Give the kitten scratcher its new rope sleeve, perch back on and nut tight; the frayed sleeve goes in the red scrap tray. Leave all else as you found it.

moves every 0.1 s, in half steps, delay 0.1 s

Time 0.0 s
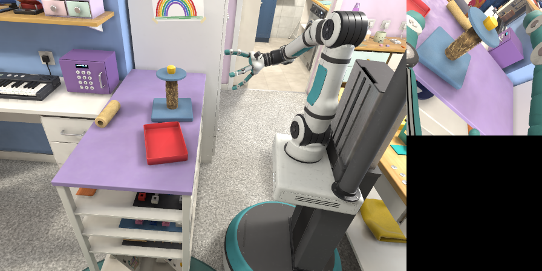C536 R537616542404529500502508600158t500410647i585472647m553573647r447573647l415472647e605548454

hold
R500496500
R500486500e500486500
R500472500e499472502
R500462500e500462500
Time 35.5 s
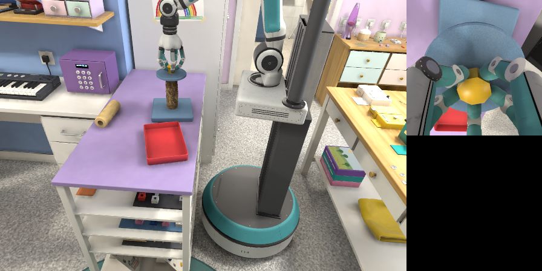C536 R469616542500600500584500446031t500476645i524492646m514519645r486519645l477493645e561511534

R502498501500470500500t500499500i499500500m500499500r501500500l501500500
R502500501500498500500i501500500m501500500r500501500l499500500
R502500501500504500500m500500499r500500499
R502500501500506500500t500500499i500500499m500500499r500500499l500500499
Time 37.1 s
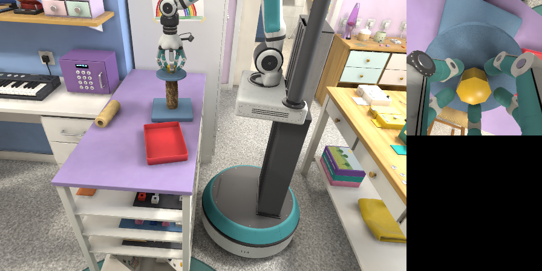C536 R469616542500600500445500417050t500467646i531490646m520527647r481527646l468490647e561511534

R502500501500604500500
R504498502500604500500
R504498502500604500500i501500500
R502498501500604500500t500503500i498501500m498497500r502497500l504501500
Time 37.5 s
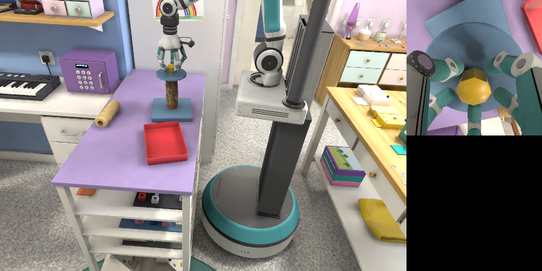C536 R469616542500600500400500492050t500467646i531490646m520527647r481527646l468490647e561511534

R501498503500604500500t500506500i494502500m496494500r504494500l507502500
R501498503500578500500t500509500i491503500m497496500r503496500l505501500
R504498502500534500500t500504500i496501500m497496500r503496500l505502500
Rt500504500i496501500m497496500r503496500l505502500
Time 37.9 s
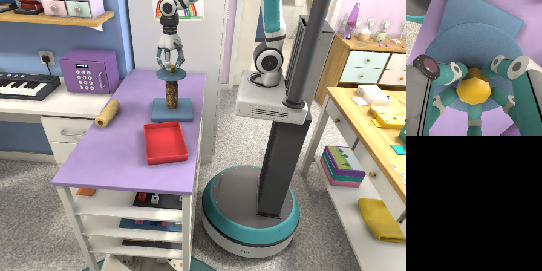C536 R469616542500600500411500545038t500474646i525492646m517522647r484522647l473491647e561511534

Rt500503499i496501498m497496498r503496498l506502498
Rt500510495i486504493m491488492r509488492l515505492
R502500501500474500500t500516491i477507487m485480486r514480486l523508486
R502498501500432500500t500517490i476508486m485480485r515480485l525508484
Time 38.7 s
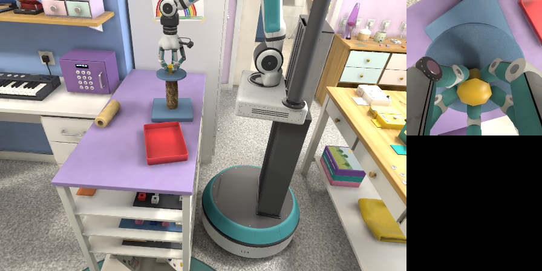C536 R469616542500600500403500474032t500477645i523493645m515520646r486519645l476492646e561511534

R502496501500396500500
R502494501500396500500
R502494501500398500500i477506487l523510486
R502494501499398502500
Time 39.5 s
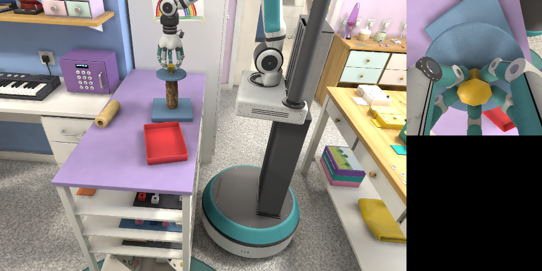C536 R469616542500600500526500404031t500477645i523493645m515519646r486520645l477492646e561511534

R504498502500398500500
R504498502500396500500
R504498502498400499500
R502496501498436499500
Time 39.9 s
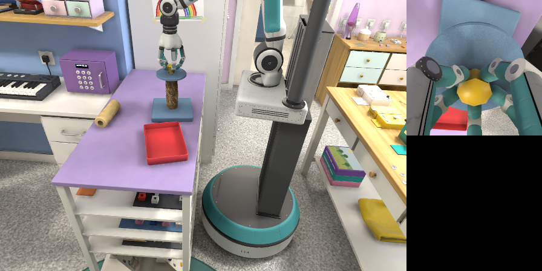C536 R469616542500600500587500451031t500477645i523493645m515519646r486520645l477492646e561511534

R502492501500478500500
Rt500514493i479505488m485484488r512483489l521509488
R504496502t500510495i484503492m488488492r509487492l516507491
hold
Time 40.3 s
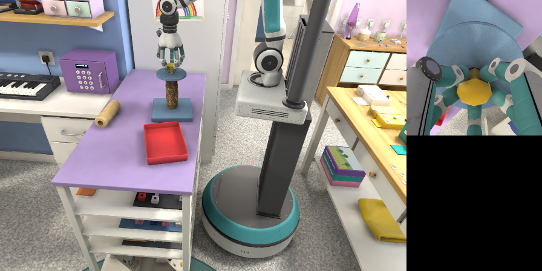C536 R469615542500600500595500468032t500477645i523493645m515519646r486520645l476492646e561511534

Rt500511495r510487492
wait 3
R504496502
hold
hold
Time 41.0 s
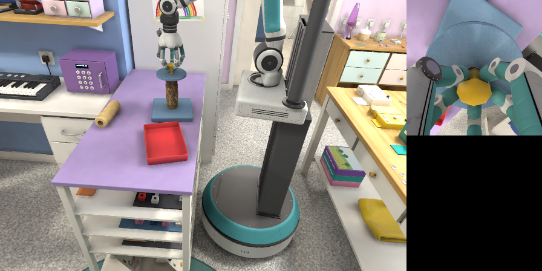C536 R469615542500600500595500468032t500477645i523493645m515520646r486520645l476492646e561511534

hold
R494474504
R481454509
R442468519499510502500
R404498530500522500500
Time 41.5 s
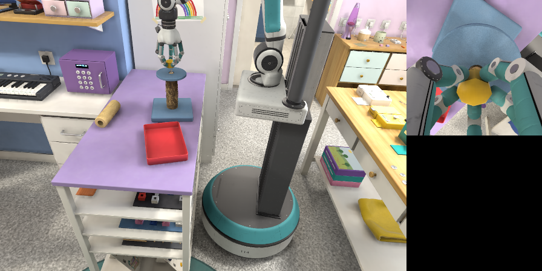C536 R467610542500600500595500468032t500477645i523493645m515520646r486520645l476492646e561511534

R385522537500530500500t500512494i482504491m487487491r511486491l517508490
R387536537499532502500
R398554534499536502500t500514493i480504489m486485489r512484490l520509489
R411572529502538501500t500516492i477505487m484483487r514482488l522510487
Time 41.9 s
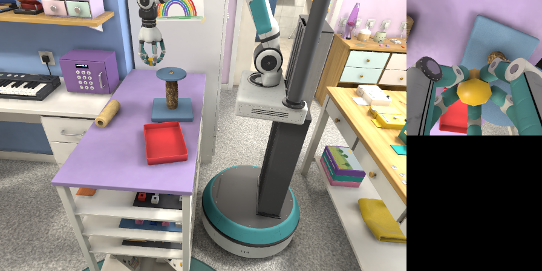C536 R443613549501600500586499449032t500477645i523493645m515520646r486520645l476492646e539517538

R429590524501540503500t500517491i476506486m484482486r514481487l523510486
R445604518501540503500t500516491
R463614513501538503500
R471618511501534503500
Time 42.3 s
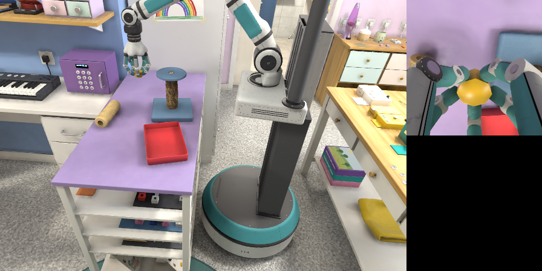C536 R426633555501600500567499426032t500477645i523493645m515520646r486520645l476493646e519530541

R479618508501530503500
R484612506501524503500
R494588504499516502500
R501562503499510502500t500512494i482504490m487486490r511485491l518508490
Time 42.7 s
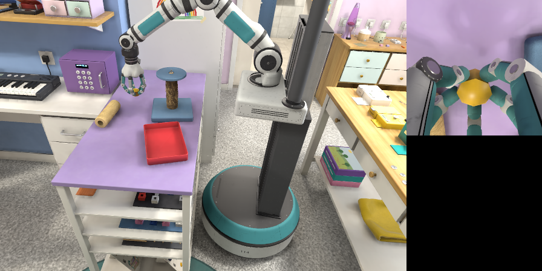C536 R421659556501600500549500413031t500477645i523493645m515520645r486520645l476493646e506543543

R504538502t500504498i493501497m495495497r504495497l506503497
R504524500t500499500i501500500m500501500r500501500l499500500
R502512501
Rt500499500m500500499r500500499
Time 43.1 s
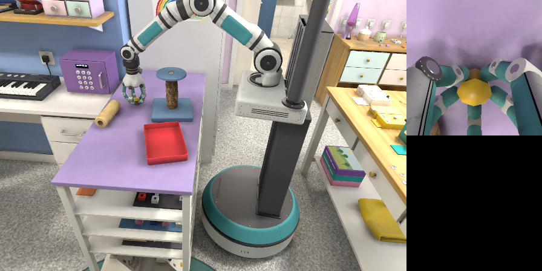C536 R420669556500600500545500411034t500476645i524493645m515521646r485521646l475492646e503548544

Ri500499500m500500499r500500499l500500499
Rt500497500i502499500m501502500r499502500l498499500
Rt500492500i507497500m504506500r496506500l493498500
Rt500488501i511496501m506509501r493509501l489496501
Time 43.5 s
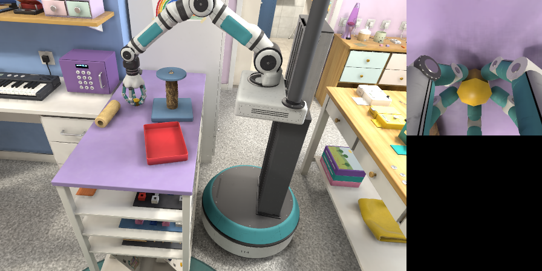C536 R420670556500600500545500411037t500474646i525492646m516522646r484522645l474492646e503548544

R502482501t500503501i498500501m498498501r501498501l503501501
R502456501t500506501i495501501
R507424499t500511500i490503500m493491500r506491500l511503500
R517398497t500504499i495502498m497495498r503496498l506502498
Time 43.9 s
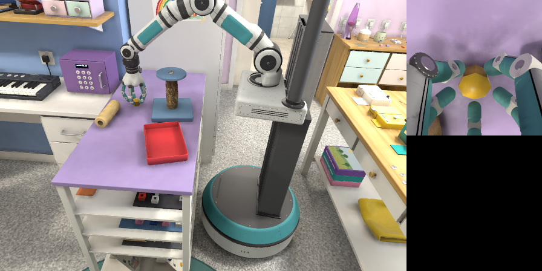C536 R420665556500600500545500411043t500471647i528491647m518524647r482525647l471491647e504546544

R527384495t500496500i502499500m502502500r498502500l498499499
R537382491500498500500t500473504i525492504m516521504r485521504l475492504
R545384488t500451504i548484503m530542503r470541503l451484503
R548386487501498498500t500452500i551483499m531544499r469543499l449483499
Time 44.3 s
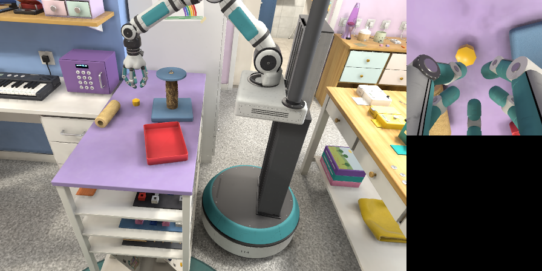C536 R425642555499600500545500411048t500467648i530490647m519525648r481526647l471490647e516533542

R553390485499496497500t500466496
R561394482498496499500t500482496
R578406479499496497500m509509496
R598424475499494497500t500496499m515514495
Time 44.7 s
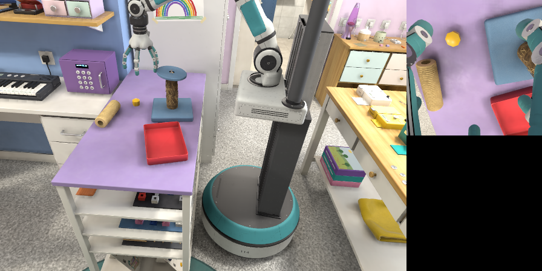C536 R436617551499600500547501412140t500417648i579474647m537559650r452567647l422474647e533520539

R610450472i501500500m520519494r499501500
R617484471500494496500t500500499m526519493l499500500
R596504475t500501500m508504497
R568514481m498496501
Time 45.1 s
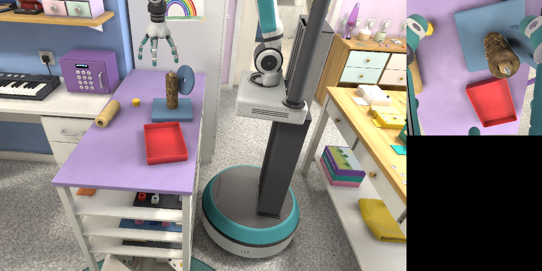C536 R459606545499600500550500413158t500414647i581473647m552573645r450569647l420474647e555512535

R540514490
R519506498
Rm498498501
R502500501
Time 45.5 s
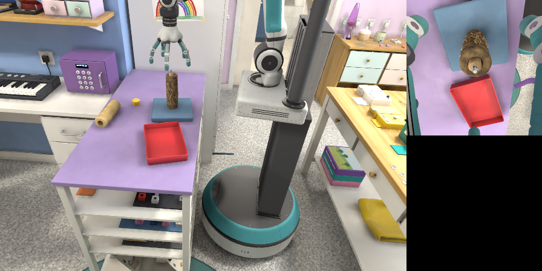C536 R469608542500600500550500414155t500415647i581474647m551570646r450569647l419474646e564510534

hold
hold
hold
hold
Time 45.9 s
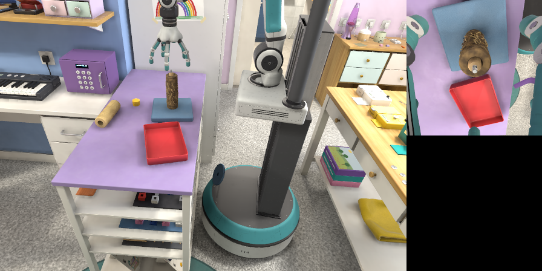C536 R468609542500600500550500414154t500415647i581474647m550569647r450569647l419474646e563510534

hold
hold
hold
R504500529494514504500t500502500i498501500m498498500r501498500l503501500
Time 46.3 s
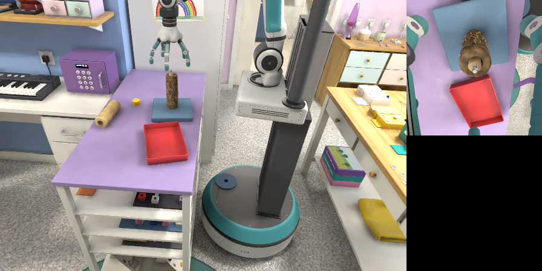C536 R468609542500600500550500414154t500415647i581474647m550569647r450569647l419474646e563510534

R504502557486530507500t500506500i495502500m496495500r504495500l506502500
R510512573478544509500t500509500i492503500m495493500r505493500l509503500
R515526576472554509500t500509500i496501500m497496500r503496500l505502500
R518536564467558509500t500503500i496501500m497496500r503496500l505502500
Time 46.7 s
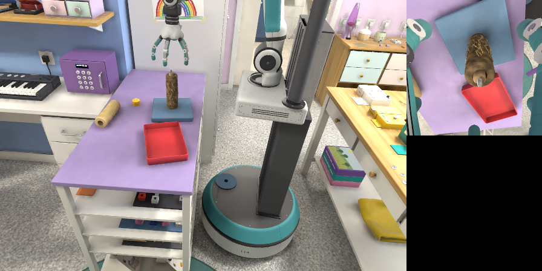C536 R469610552495599490532492406142t500420647i576475647m546564647r453564647l425475647e564510536

R523546546465558508500t500499500i496501500m498497500r502497500
R528554531466558506500t500499500
R531562519465558503500t500502500
R534574507466556497500t500502500i497501500m498497500r502497500l504501500
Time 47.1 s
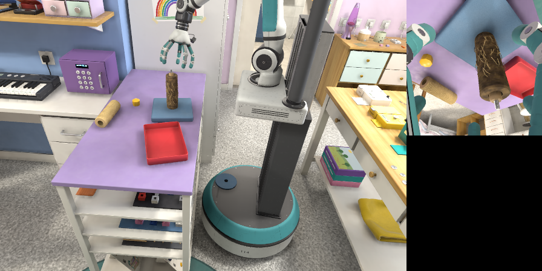C536 R473620562480593470489467406134t500423647i571477647m544560647r456560647l429477647e563511539

R535580497468550494500t500508501i488504501m492489501r508489501l513504501
R528568491477536493500t500501500i500500499m500501500r500500499l499500500
R522548491486520493500i503499500m502503500r498503500l496499500
R514524493494508495500i506498499
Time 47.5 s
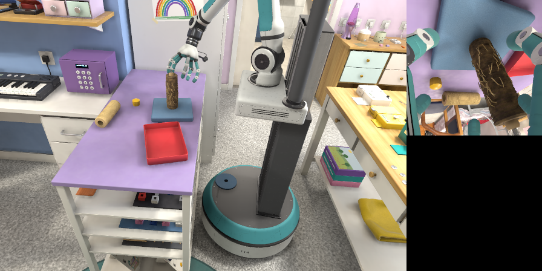C536 R479636561470585458456448427120t500429648i564479647m539554647r461554647l437479647e558512545

hold
R503500499500500500500
hold
R502498501
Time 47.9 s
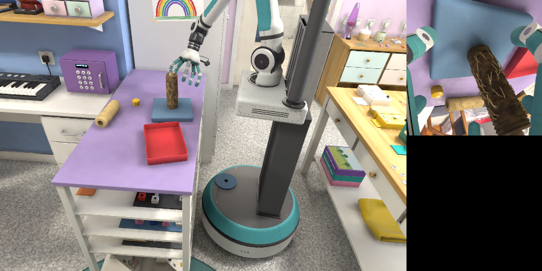C536 R481639560470585456452447430131t500426647i570477646m543559647r457559647l430477647e556513547

hold
hold
R490508484
R479520466t500504500i498501501m500499500r500499500l501500500
R472526456t500507500i494502501m498496500r503497500l504501500
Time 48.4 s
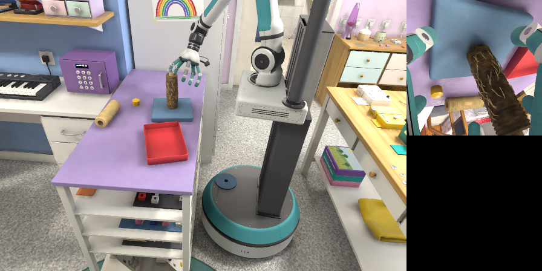C536 R480640559470585456453447430131t500426647i570477646m543559647r457559647l430477647e556513547

R471526453t500510500i491503500m496494500r505494500l508502500
R476520462t500510500i490503500m494492500r506492500l510503500
R484514473i490503500m493491500r506491500l511504500
R489508481i490503500m493491500r506491500l511504500
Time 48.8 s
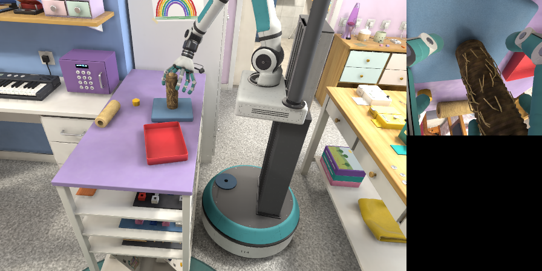C536 R474646550471585456452447430115t500436647i562480647m540554647r461554647l437479647e550514547

R492506485t500503500i489504500m493491500r507491500l511504500
R492506485t500505500i489504500m493491500r507491500l511503500
R493506486t500506500i489504500m493491500r507490500l511503500
R496504494t500508500i489504500m493490500r507490500l511504500
